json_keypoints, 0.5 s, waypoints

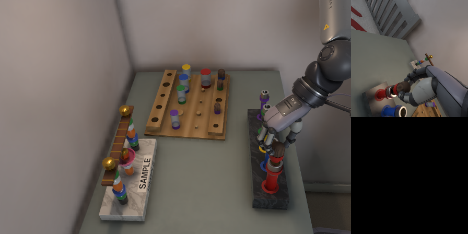R 394 47 193, -1 -1 -100, 91 42 -1, 23, tips 13 21 104, 20 57 105, 5 56 105, -8 36 47. Base. Camera 475 486 687, 21 -70 -68, -98 -19 -10
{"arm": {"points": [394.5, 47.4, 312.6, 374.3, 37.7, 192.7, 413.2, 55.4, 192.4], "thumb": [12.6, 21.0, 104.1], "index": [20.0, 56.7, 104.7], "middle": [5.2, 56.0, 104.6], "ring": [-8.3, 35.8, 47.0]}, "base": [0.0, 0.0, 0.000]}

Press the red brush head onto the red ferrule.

{"arm": {"points": [398.9, 48.3, 300.8, 383.7, 40.7, 181.3, 407.5, 51.5, 180.5], "thumb": [15.1, 49.6, 93.1], "index": [18.2, 42.4, 100.6], "middle": [4.6, 40.8, 98.8], "ring": [-8.2, 35.8, 46.9]}, "base": [0.3, 0.0, 0.000]}
